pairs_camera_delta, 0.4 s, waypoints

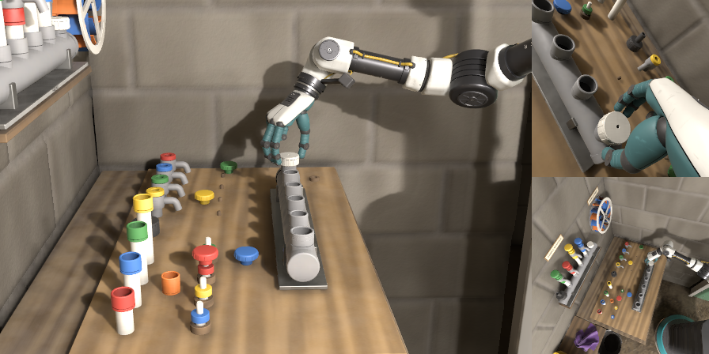R 49 -47 1462, 1 94 33, -84 19 -51, 51, tips 15 13 124, 24 80 125, 6 80 125, -10 40 66, -21 39 60. Base. Camera 552, 0 -94 -33

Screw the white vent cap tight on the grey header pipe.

position x=-1 y=+1 z=-1 rotation rx=-0.3 ry=-21.5 rz=-7.7 grip=+1 thumb thumb_x=+0 thumb_y=+0 thumb_z=+0 index index_x=+0 index_y=+1 index_z=+0 ring ring_x=+0 ring_y=+0 ring_z=+0 little little_x=+0 little_y=+0 little_z=-1 | base forward=+0 left=+0 turn_left=+0.0
